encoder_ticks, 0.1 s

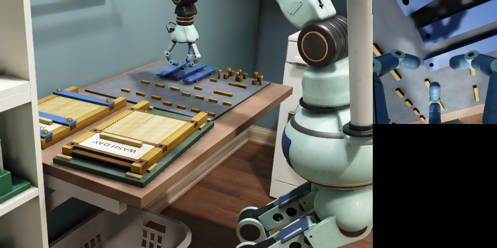R joints 40 33 90 4 48 120, 392 -364 74, -3 -6 -100, -95 -31 5, 46, tips 0 -31 133, 27 16 133, -27 16 133. Torso joints 186. Base. Camera 148 1351 550, 12 -92 -38, -99 -15 4
2498,2425,3074,2090,2590,3414,46,0,-31,133,27,16,133,-27,16,133,186,0,0,2048

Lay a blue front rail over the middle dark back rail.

2553,2488,2971,2093,2625,3423,46,0,-32,133,27,15,133,-27,15,133,186,0,0,2048
